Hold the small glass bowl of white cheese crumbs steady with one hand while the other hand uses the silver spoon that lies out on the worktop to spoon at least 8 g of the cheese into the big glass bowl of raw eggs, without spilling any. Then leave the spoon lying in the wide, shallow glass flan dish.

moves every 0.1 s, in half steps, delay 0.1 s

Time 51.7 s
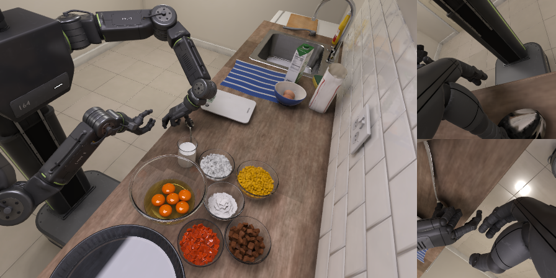C546 R461640407554498584504600500030t513518605i520560605m506561605r492534555l482533549e387649325 L484661420503600496600497509080t513511603i520411604m505410605r492466555l482467550e466585474

L497488497500492498500
L497482495501490494500
L498474490500482492500
L497468488502476489500t500496501i500503501m500503500
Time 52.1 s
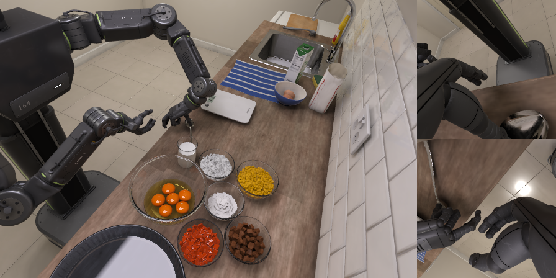C546 R461640407554498584504600500030t513518605i520560605m506561605r492534555l482533549e387649325 L484659420506600497599495514080t513510603i520411604m505410605r492466555l482467550e465583475

L502470489500472492500t500494501i500508501m500505500
L503476493501470496500t500494501i500506501m500505500e494484512
L507478496500464498500i500504500m500506500
L509478496500458500500i500503499m500505500
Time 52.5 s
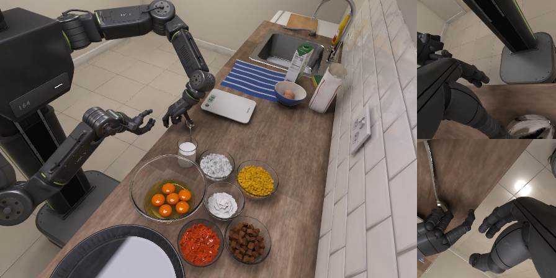C546 R461640407554498584504600500030t513518605i520560605m506561605r492534555l482533549e387649325 L485655419510600498595491530075t513505604i520418606m505416605r492466555l482467550e464581478

L512476497500454500500i500503500m500505500
L514474497498452502500i500501500m500502500
L514478497498452502500t500487502i500507501m500508500r500500498l501500498
L511482495498450500500t500499499i500501500m500501500r500500501l501500500
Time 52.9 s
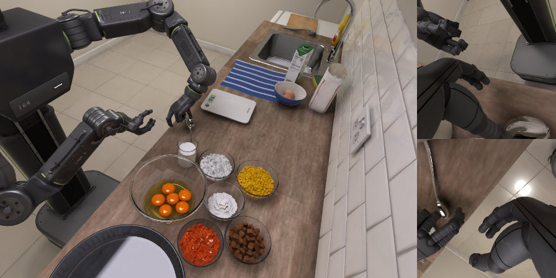C546 R461640407554498584504600500030t513518605i520560605m506561605r492534555l482533549e387649325 L487651418509600501584492553067t513501605i520422606m505422605r492466555l482467550e462580482

L511488495498450500500t500495500i500503500m500504500r500500499e490508527
L511490495498450500500t500484499i500507500m500507499r500500498l500500499e488514529
L512494497498452500500t500502499i500497500m500497500r500500501l500500501e488518529
L512496497498452500500r500500501l500500501e488514527
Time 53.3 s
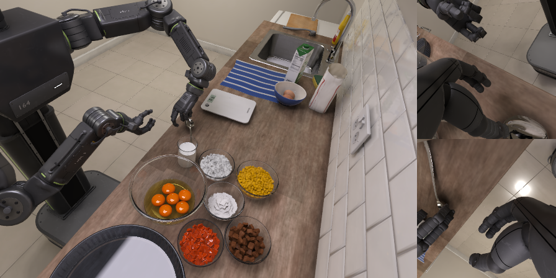C546 R461640407554498584504600500030t513518605i520560605m506561605r492534555l482533549e387649325 L489650418508600502569493572050t513490606i520427606m505428605r492466554l482467549e461581486

L511496495498452500500l500500501
L511496495498450500500m500498500
L511496495498450498500
L509496496498450498500t500501500
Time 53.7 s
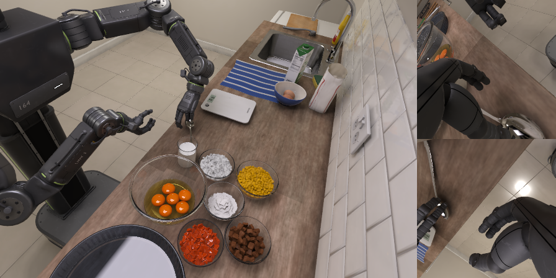C546 R461640407554498584504600500030t513518605i520560605m506561605r492534555l482533549e387649325 L492649417507600504545494589066t513500604i520421606m505421605r492466555l482467550e458582491

L512496497496450499500e488504521
L511496495496452501500e490508519
L512496497496452501500e489502517
L511496495498452500500e492500512
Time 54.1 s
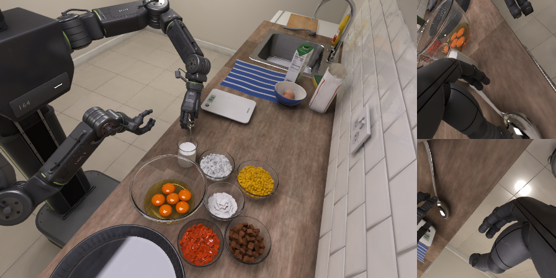C546 R461640407554498584504600500030t513518605i520560605m506561605r492534555l482533549e387649325 L494649417506600504519495598067t513500604i520421606m505421605r492466555l482467550e456583494

L511496495498450498500e492500512
L509496496498450498500e492502512
L509496496498450498500
L511496495498452500500
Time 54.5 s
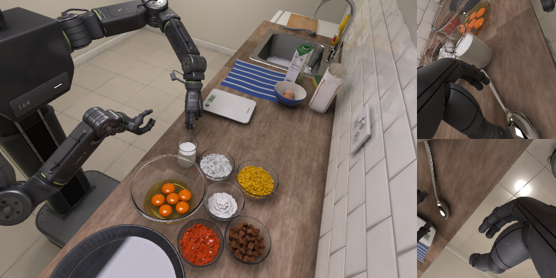C546 R461640407554498584504600500030t513518605i520560605m506561605r492534555l482533549e387649325 L496649417505600504491496600067t513500604i520421606m505421605r492466555l482467550e455582497

L511494495498452500500e497502505
L511496495496452501500
L509496496498456500500
L508496498498464500500e499510504
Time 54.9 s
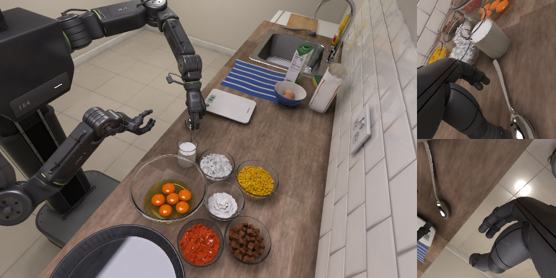C546 R461640407554498584504600500030t513518605i520560605m506561605r492534555l482533549e387649325 L499649416503600504466497594067t513500604i520421606m505421605r492466555l482467550e454582497

L503496497500476500500
hold
hold
hold
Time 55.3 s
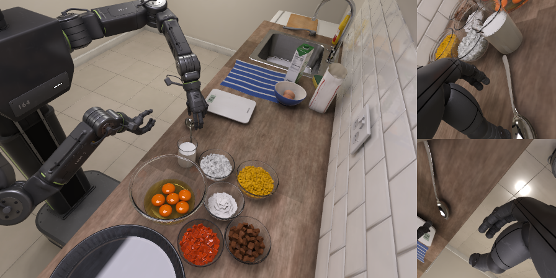C546 R461640407554498584504600500030t513518605i520560605m506561605r492534555l482533549e387649325 L499648416503600504456497590067t513500604i520421606m505421605r492466555l482467550e454583498

hold
hold
L498512498496502501500
L498524498495504503500
L498538498493504504500
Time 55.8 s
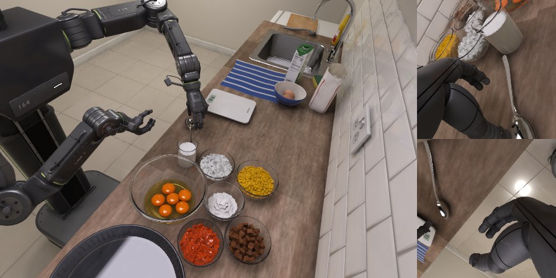C546 R461640407554498584504600500030t513518605i520560605m506561605r492534555l482533549e387649325 L499650416502600503457498590067t513500604i520421606m505421605r492466555l482467550e454584498

L498544498493504504500
L497544497497504503500
L495538497
L495530497
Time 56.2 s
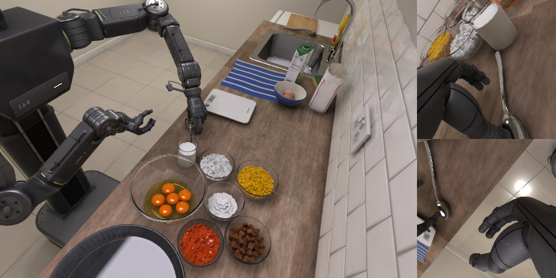C546 R461640407554498584504600500030t513518605i520560605m506561605r492534555l482533549e387649325 L500657415500600501459500591067t513500604i520421606m505421605r492466555l482467550e455587497

L496522499500502500500
L498516500
L498510500
L497506507500502500500
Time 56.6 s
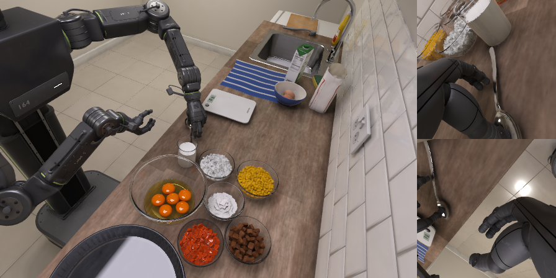C546 R461640407554498584504600500030t513518605i520560605m506561605r492534555l482533549e387649325 L499660415500600500460499592067t513500604i520421606m505421605r492466555l482467550e455588496

L497502513500504500500
L497502523500508500500
L497502531500510500500t499500500
L496502536500514500500
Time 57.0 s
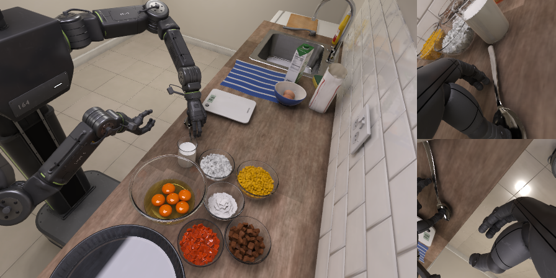C546 R461640407554498584504600500030t513518605i520560605m506561605r492534555l482533549e387649325 L499660418500600501463499593067t513500605i520421606m505421605r492466555l482467550e454589498

L496502536500518500500
L494502526500526498500
L491502514498532498500
L489502507498538498500t498501500
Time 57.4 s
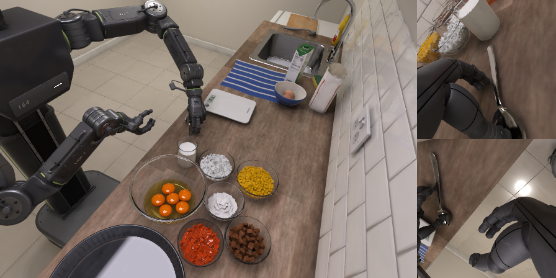C546 R461640407554498584504600500030t513518605i520560605m506561605r492534555l482533549e387648325 L499660423500600501474499597066t513500605i520421606m505421605r492466555l482467550e452591500

L488502501498540500500
L487502499500542500500
L487502497500542500500e515506482
L487500497500544500500e514504480
